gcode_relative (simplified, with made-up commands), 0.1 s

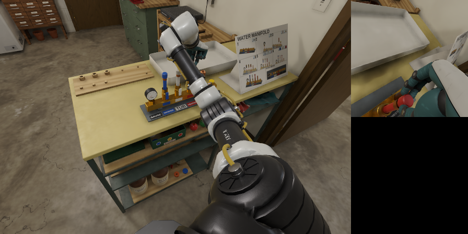R 444 -678 210, 1 -5 -100, 13 -99 5, 15, tips 15 30 124, 24 59 125, 6 62 125, -10 42 56, -22 41 51. Base. Head -50 44. Camera 64 -90 606, 42 -54 -73, -77 -64 3

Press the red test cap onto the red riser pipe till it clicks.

G91 G1 X1.0 Y0.3 Z-1.5 A0.0 B0.0 C0.0 S0.0
